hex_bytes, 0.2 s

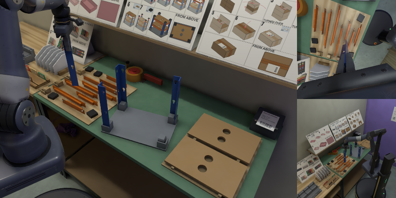R -370 508 1035, 0 100 0, -4 0 -100, 3. Base. Camera 817, 1 62 79, 100 -2 0

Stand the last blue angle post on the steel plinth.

9FB95A8028077FA627FFF800800800
